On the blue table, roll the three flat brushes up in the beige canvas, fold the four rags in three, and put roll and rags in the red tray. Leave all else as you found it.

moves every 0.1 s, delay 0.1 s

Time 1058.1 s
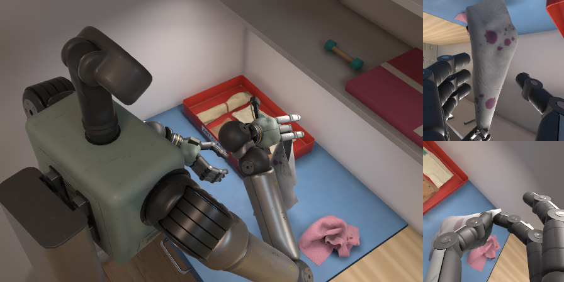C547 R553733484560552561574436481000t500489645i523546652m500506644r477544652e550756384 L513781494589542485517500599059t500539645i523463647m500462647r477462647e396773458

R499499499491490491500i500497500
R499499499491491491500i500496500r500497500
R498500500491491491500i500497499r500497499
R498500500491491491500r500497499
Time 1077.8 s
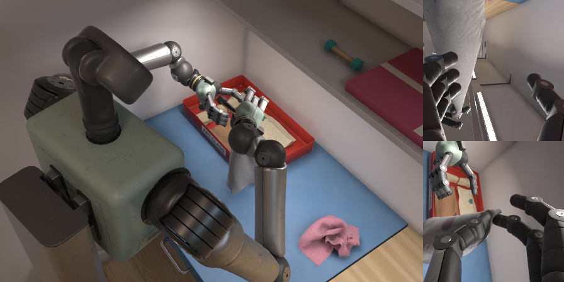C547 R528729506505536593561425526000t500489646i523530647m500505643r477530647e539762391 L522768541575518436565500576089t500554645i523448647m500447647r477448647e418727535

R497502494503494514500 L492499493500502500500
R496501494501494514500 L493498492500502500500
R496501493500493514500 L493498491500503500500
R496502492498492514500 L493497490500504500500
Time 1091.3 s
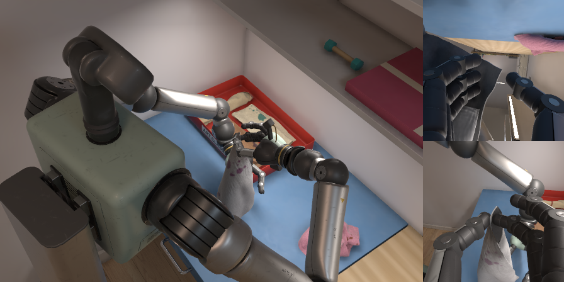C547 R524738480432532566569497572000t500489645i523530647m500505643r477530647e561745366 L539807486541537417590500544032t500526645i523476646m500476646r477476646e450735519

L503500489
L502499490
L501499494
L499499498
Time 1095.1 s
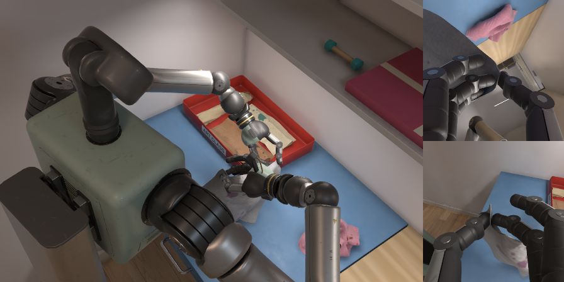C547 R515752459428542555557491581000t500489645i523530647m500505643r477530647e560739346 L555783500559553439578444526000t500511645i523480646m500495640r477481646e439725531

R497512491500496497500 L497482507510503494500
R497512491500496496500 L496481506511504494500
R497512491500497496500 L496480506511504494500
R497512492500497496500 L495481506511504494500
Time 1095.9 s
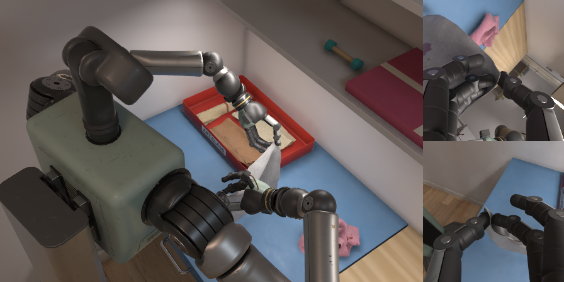C547 R514764452428549548548486587000t500489645i523530647m500505643r477530647e560738343 L552768505562561451569428498000t500511645i523480646m500495640r477481646e432716537

R499503498500499499500 L497493501503501498500
L498497499501500499500
hold
hold
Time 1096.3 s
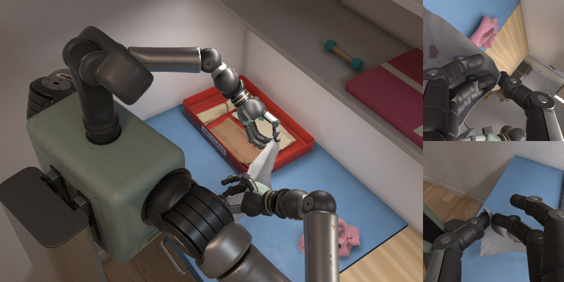C547 R514765452428550548547485587000t500489645i523530647m500505643r477530647e560738343 L552766506563561452568427495000t500511645i523480646m500495640r477481646e431715538

R499500500 L499500500
hold
hold
hold
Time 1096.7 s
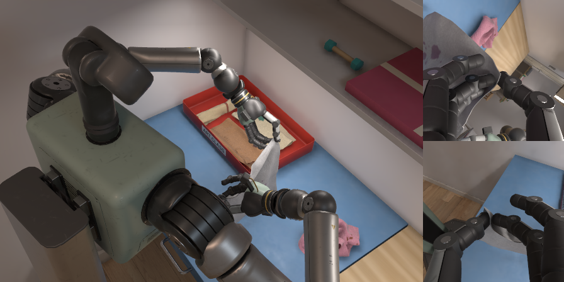C547 R514765452428550548547485587000t500489645i523530647m500505643r477530647e560738344 L552766506563561452568427495000t500511645i523480646m500495640r477481646e431715538

hold
hold
R498499500
hold
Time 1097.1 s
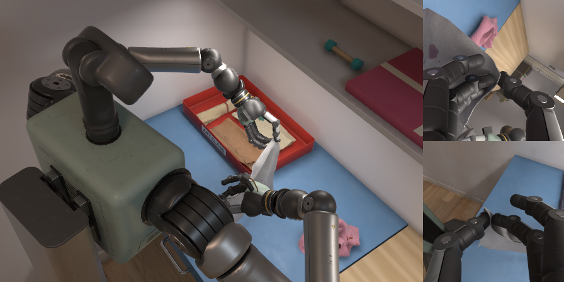C547 R514765452428550548547485587000t500489645i523530647m500505643r477530647e560738344 L552766506563561452568427495000t500511645i523480646m500495640r477481646e431715538

hold
hold
hold
hold
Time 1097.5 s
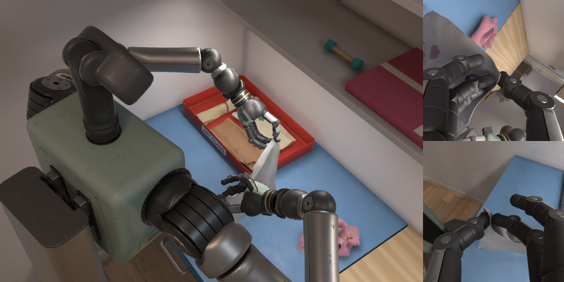C547 R514765452428550548547485587000t500489645i523530647m500505643r477530647e560738344 L552766506563561452568427495000t500511645i523480646m500495640r477481646e431715538

hold
hold
hold
hold
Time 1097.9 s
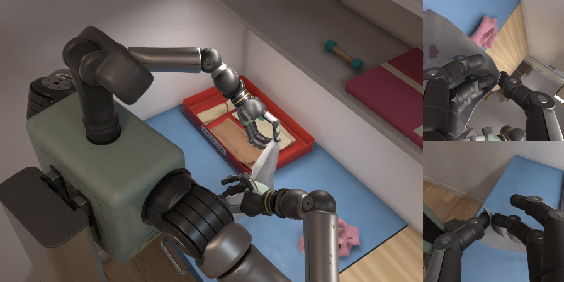C547 R514765452428550548547485587000t500489645i523530647m500505643r477530647e560738344 L552766506563561452568427495000t500511645i523480646m500495640r477481646e431715538

hold
hold
hold
hold
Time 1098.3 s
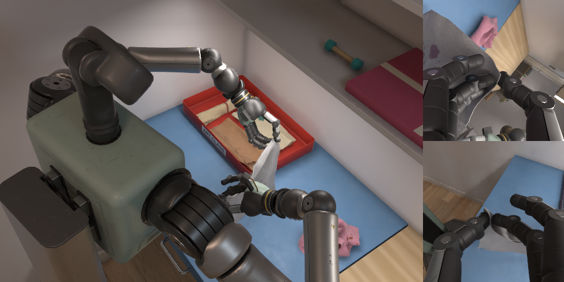C547 R514765452428550548547485587000t500489645i523530647m500505643r477530647e560738344 L552766506563561452568427495000t500511645i523480646m500495640r477481646e431715538

hold
hold
hold
hold
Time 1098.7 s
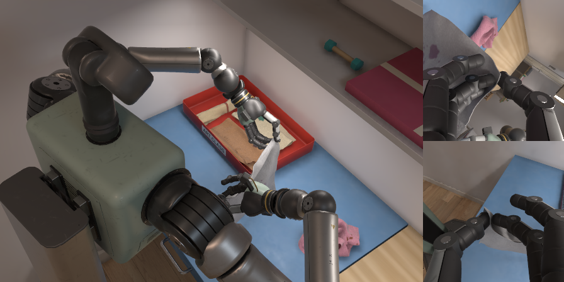C547 R514765452428550548547485587000t500489645i523530647m500505643r477530647e560738344 L552766506563561452568427495000t500511645i523480646m500495640r477481646e431715538

hold
hold
hold
hold
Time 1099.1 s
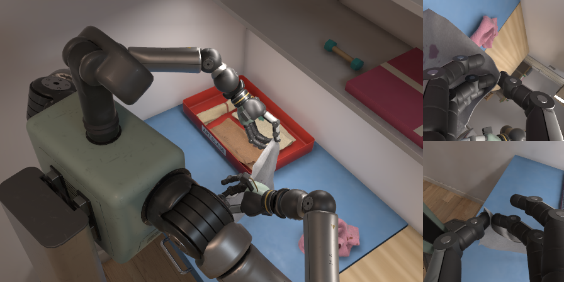C547 R514765452428550548547485587000t500489645i523530647m500505643r477530647e560738344 L552766506563561452568427495000t500511645i523480646m500495640r477481646e431715538

hold
hold
hold
hold
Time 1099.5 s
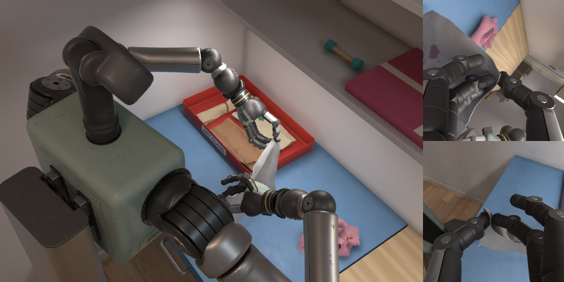C547 R514765452428550548547485587000t500489645i523530647m500505643r477530647e560738344 L552766506563561452568427495000t500511645i523480646m500495640r477481646e431715538

hold
hold
hold
hold
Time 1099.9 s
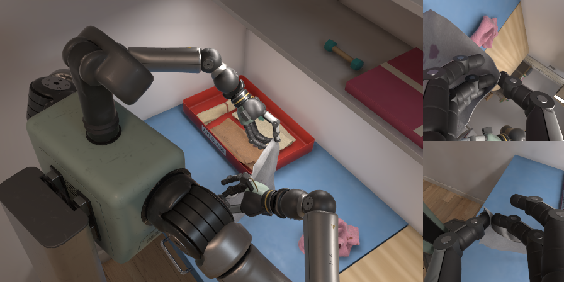C547 R514765452428550548547485587000t500489645i523530647m500505643r477530647e560738344 L552766506563561452568427495000t500511645i523480646m500495640r477481646e431715538

hold
hold
hold
hold
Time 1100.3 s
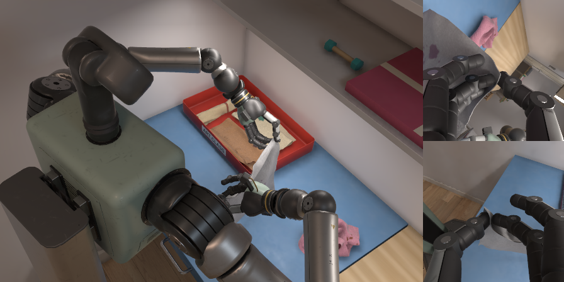C547 R514765452428550548547485587000t500489645i523530647m500505643r477530647e560738344 L552766506563561452568427495000t500511645i523480646m500495640r477481646e431715538

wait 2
R499503499 L499503499501500500500
R499508499 L499507499
R499513499 L499512499502501501500
R501516499 L500515498
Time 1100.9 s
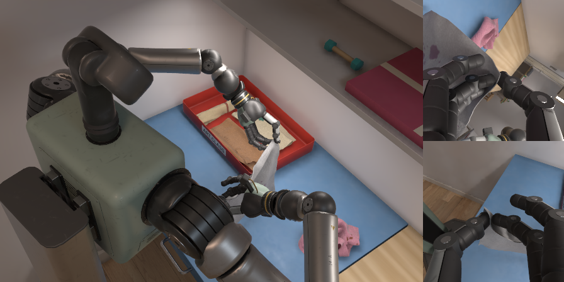C547 R514768452427550548547485587000t500489645i523530647m500505643r477530647e559739343 L552769506562562453568427494000t500511645i523480646m500495640r477481646e432715537

R502516498 L501516497502501500500
R502516497500501499500 L501516497502501501500
R503516495 L502514496502501501500
R505516494 L504513493502500501500
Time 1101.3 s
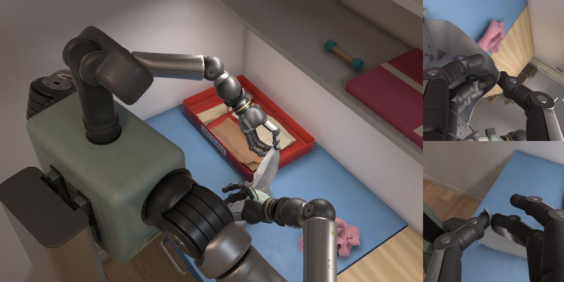C547 R515775451428550548548485587000t500489645i523530647m500505643r477530647e557739342 L553776505560564453569428491000t500511645i523480646m500495640r477481646e434718536

R507516492 L506513492502499501500
R510516491 L508513490502500501500
R511515489 L510513488502500501500
R511514489 L510512488502499501500
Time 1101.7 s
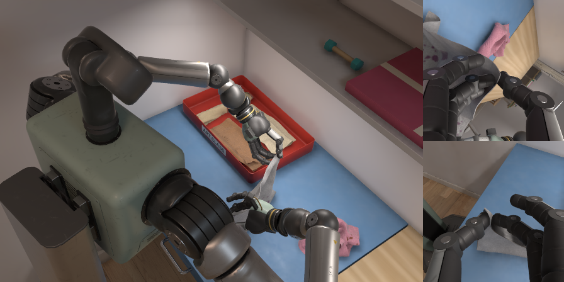C547 R519782448428550548548485587000t500489645i523530647m500505643r477530647e557738339 L556782501559567455570430488000t500511645i523480646m500495640r477481646e440720533

R510512490 L509512489502499501500
R508509491 L507512491502499501500
R505506493 L504512494502499501500
R502503496 L501511497501499502500
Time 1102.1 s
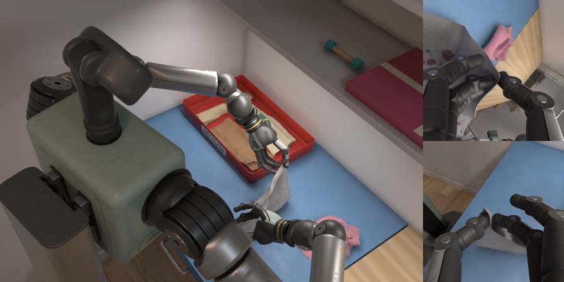C547 R524787443428550548548485587000t500489645i523530647m500505643r477530647e557737337 L561788497559569458572431487000t500511645i523480646m500495640r477481646e444722530

R500501498 L497512501500497502500
L493512503499496503500
L489512506498495504500
L488511507498495504500
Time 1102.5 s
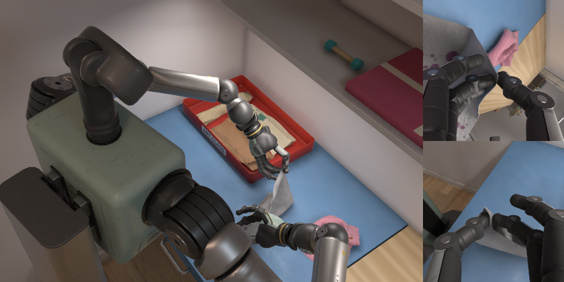C547 R525788443428550548548485587000t500489645i523530647m500505643r477530647e557736337 L560793497558571460575434491000t500511645i523480646m500495640r477481646e444724529

R499499499 L486512508498495503500
L485511508498495503500
L484511508498495504500
L485511507498495504500
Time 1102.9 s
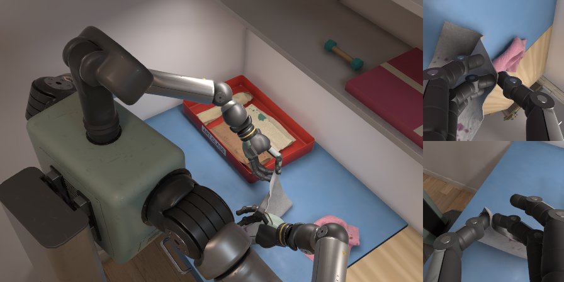C547 R525788443428550548548485587000t500489645i523530647m500505643r477530647e557736337 L554799501557573462579438499000t500511645i523480646m500495640r477481646e439726530

R499499500 L486511506497495504500
L486511504497495504500
L486511502497494504500
L487511501497493503500
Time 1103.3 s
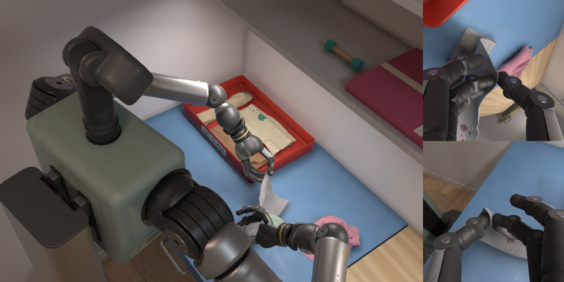C547 R525788443428550548548485587000t500489645i523530647m500505643r477530647e557736337 L548804503555575463582444508000t500511645i523480646m500495640r477481646e435728530

L487511501497493504500
L486511500497493504500
L485510500497493504500
L484511499497493504500
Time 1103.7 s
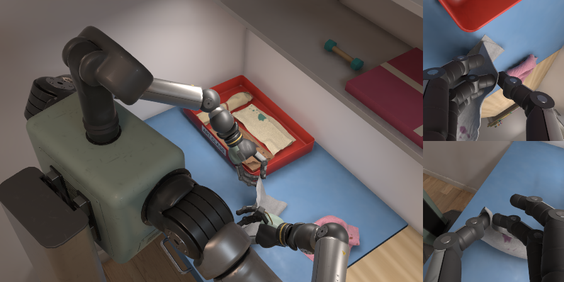C547 R525788443428550548548485587000t500489645i523530647m500505643r477530647e557736337 L543810503554576465584449520000t500511645i523480646m500495640r477481646e431731530

L485510498497494504500
L485511497497494504500
L485511497496493504500
L485510496496493503500
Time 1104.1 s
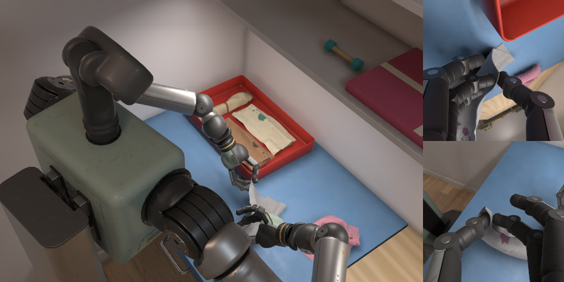C547 R525788443428550548548485587000t500489645i523530647m500505643r477530647e557736337 L537815502553578467584456530000t500511645i523480646m500495640r477481646e426734529

L487508496498495503500
L490505497499496502500
L494503498499498501500
hold
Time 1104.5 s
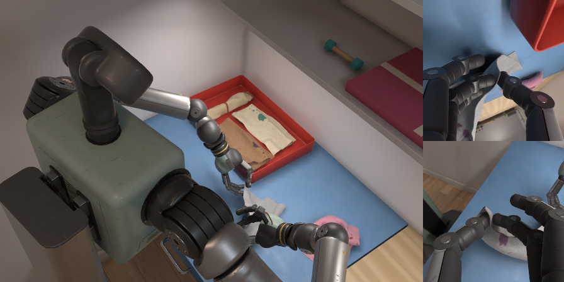C547 R525788443428550548548485587000t500489645i523530647m500505643r477530647e557736337 L532818501552579468583460538000t500511645i523480646m500495640r477481646e423736529

hold
hold
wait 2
L500499500
hold
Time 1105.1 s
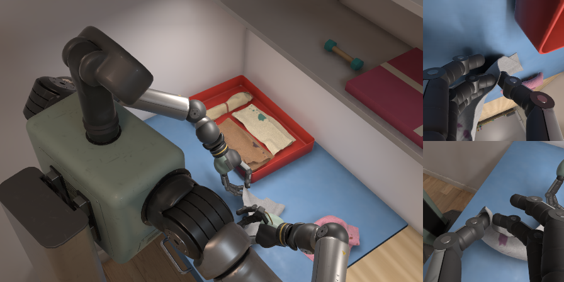C547 R525788443428550548548485587000t500489645i523530647m500505643r477530647e557736337 L532818501552579468583460538000t500511645i523480646m500495640r477481646e423736529

hold
hold
Lt500510500i500502501m500485508r500501501
Lt500515499i500498500m500478508r500498500
Lt500518499i500495500m500475506r500494500
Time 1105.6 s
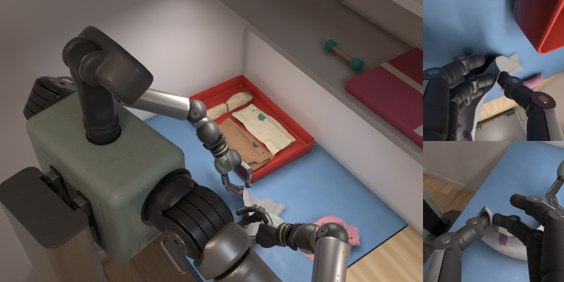C547 R525788443428550548548485587000t500489645i523530647m500505643r477530647e557736337 L532818501552579468583460538016t500518645i523480647m500484646r477481647e423736529

Lt500513500i500492500m500486501r500491500
Lt500507500m500495499
Lm500500499r500496500
hold
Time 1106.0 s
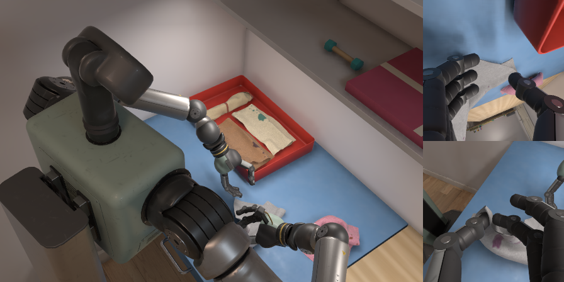C547 R525788443428550548548485587000t500489645i523530647m500505643r477530647e557736337 L532818501552579468583460538040t500529645i523473647m500471647r477472647e423736529

hold
hold
hold
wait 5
L496494503
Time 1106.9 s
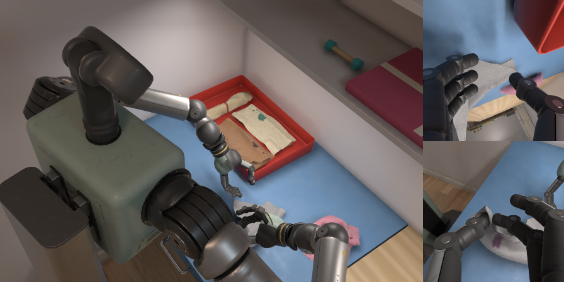C547 R525788443428550548548485587000t500489645i523530647m500505643r477530647e557736337 L532818501552579468583460538040t500530645i523473647m500472647r477472647e423736529

L492489508499499500500
L487484512
R498499500500499500500 L483480513499499501500
L483479511499498501500
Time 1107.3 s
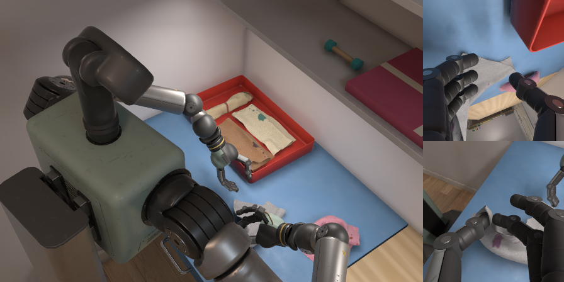C547 R525788443428550548547485587000t500489645i523530647m500505643r477530647e557736337 L528812506552579468583461540040t500530645i523473647m500472647r477472647e418732532

L484482507499498500500
L486485501497497500500
R499498500 L486486496495495501500
R497495501 L484488492494493501500
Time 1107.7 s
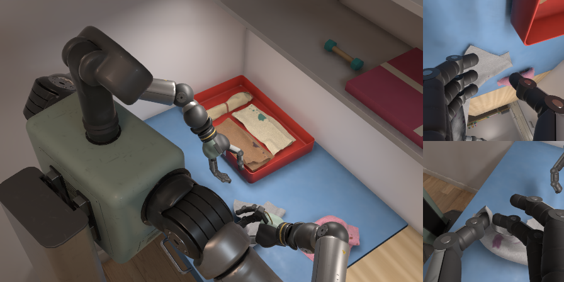C547 R525788443428550548547485587000t500489645i523530647m500505643r477530647e557736338 L521805507553578467581464546040t500530645i523473647m500472647r477472647e410729534

R495492502 L481488489494493501500
R494491502 L478488487493493501500
R494489502 L475490485493492501500
R494488503 L474491484493492500500
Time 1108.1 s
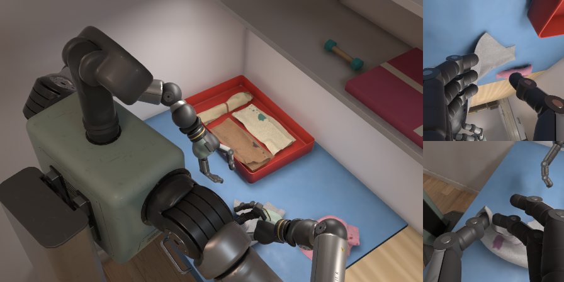C547 R523784444428550548547485587000t500489645i523530647m500505643r477530647e557736337 L512800501556576466576470558040t500530645i523473647m500472647r477472647e399729533

R493488503 L474493483493493500500
R493489503 L475495483493493501500
R494489503 L477496483493492501500
R495489502 L479498484493493500500
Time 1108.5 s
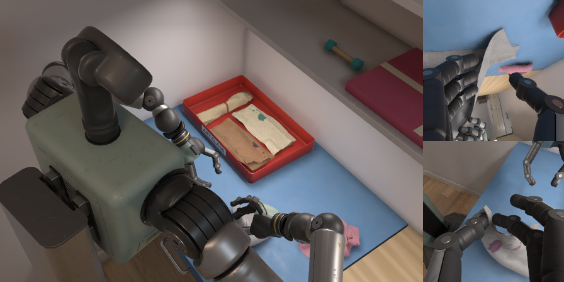C547 R520779445428550548547485587000t500489645i523530647m500505643r477530647e558736338 L502798494559572465568478570040t500530645i523473647m500472647r477472647e387727531

R495489502 L480501484493494500500
R495490502 L482502482493495500500
R494491502 L484503480494495500500
R495490501 L485504478494495500500
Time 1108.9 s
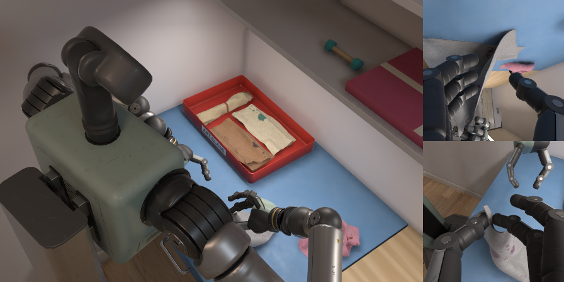C547 R518775446428550548547485587000t500489645i523530647m500505643r477530647e558736338 L495799486562569463562485577040t500530645i523472647m500472647r477472647e379727528

R495490501 L486505477493494500500
R495490501 L488506476493494500500
R495490502 L489507474494495500500
R496490502 L490509473494495500500
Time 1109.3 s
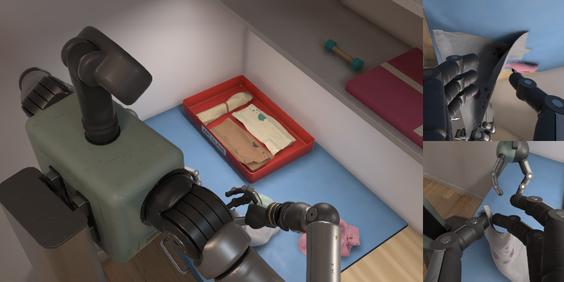C547 R517772447428550548547485587000t500489645i523530647m500505643r477530647e559736339 L490801477565566462556493583040t500530645i523472647m500472647r477472647e374728525

R496490501 L491510474494495499500
R496492501 L492509478495496499500
R497494501 L494507484496497500500
R498497500 L497504491
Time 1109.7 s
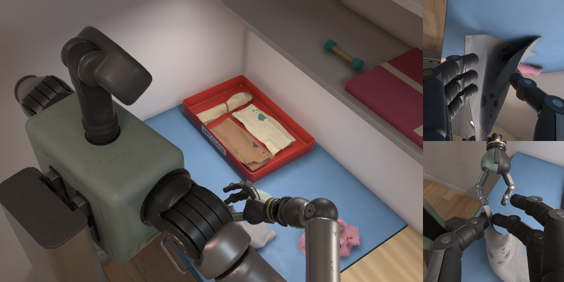C547 R515768448428550548547485587000t500489645i523530647m500505643r477530647e559735340 L487805466568562461550500587040t500530645i523472647m500472647r477472647e371733520

hold
hold
hold
R499499499
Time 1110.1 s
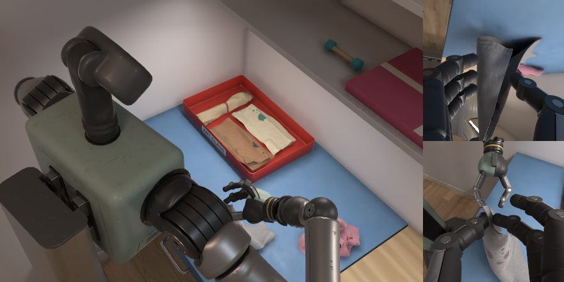C547 R515768448428550548547485587000t500489645i523530647m500505643r477530647e559735340 L487806466568562461549500587040t500530645i523472647m500472647r477472647e371733519

hold
hold
hold
hold
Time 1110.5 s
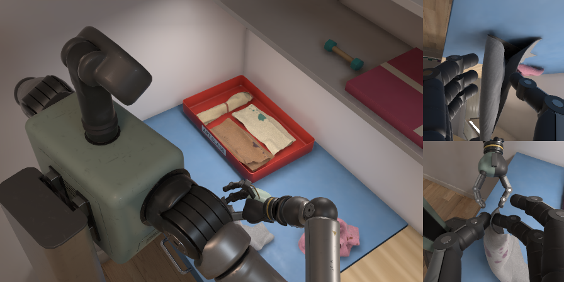C547 R515767448428550548547485587000t500489645i523530647m500505643r477530647e559735340 L487805466568562461549500587040t500530645i523472647m500472647r477472647e371733520

hold
hold
hold
hold
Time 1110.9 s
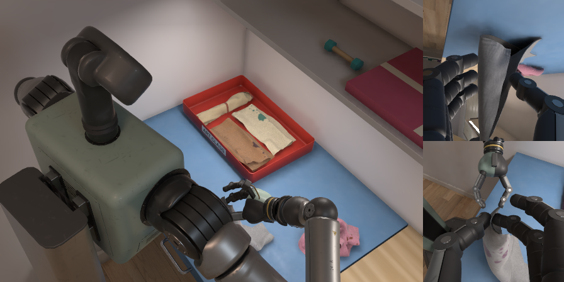C547 R515768448428550548547485587000t500489645i523530647m500505643r477530647e559735340 L487805466568562461549500587040t500530645i523472647m500472647r477472647e371733520

hold
hold
hold
hold
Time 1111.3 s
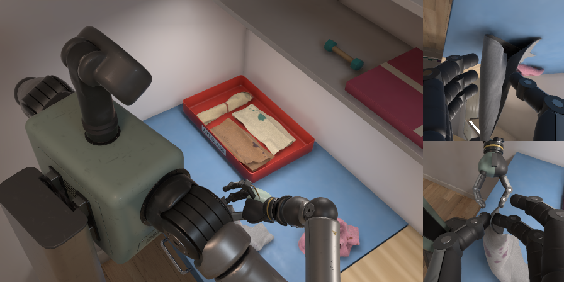C547 R515768448428550548547485587000t500489645i523530647m500505643r477530647e559735340 L487805466568562461549500587040t500530645i523472647m500472647r477472647e371733520

hold
hold
hold
hold
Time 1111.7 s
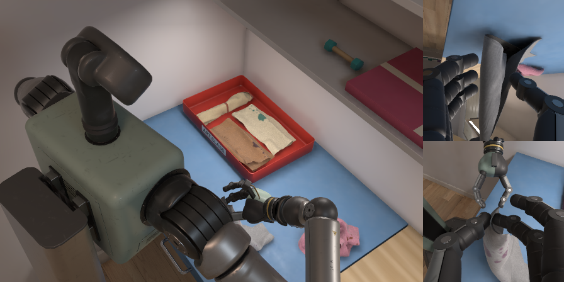C547 R515768448428550548547485587000t500489645i523530647m500505643r477530647e559735340 L487805466568562461549500587040t500530645i523472647m500472647r477472647e371733520

hold
hold
hold
hold
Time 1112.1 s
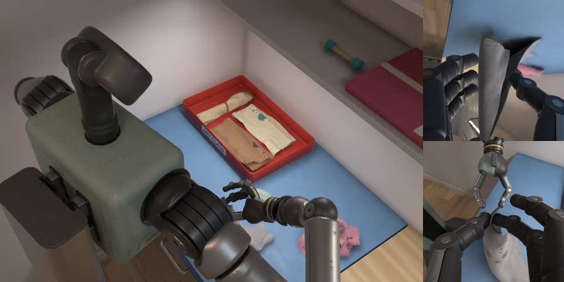C547 R515768448428550548547485587000t500489645i523530647m500505643r477530647e559735340 L487805466568562461549500587040t500530645i523472647m500472647r477472647e371733520

hold
hold
hold
hold
